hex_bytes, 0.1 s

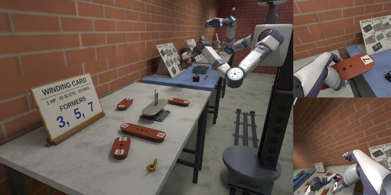R 538 -46 1649, -51 35 -78, -86 -26 44, 96, tips 15 -12 123, 21 106 124, 4 106 125, -13 107 122, -28 104 102. L 311 243 1503, 9 86 51, 90 15 -41, 50, tips 15 -14 124, 23 -80 126, 7 -79 125, -10 -43 56, -22 -42 51. Base. Camera 449, 0 33 94, 100 0 0

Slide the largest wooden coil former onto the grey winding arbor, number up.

800800800800800800000800800800800800800800800800800800800800800800800800800800800800A21800800800800800800800800800800800800800800800833981834
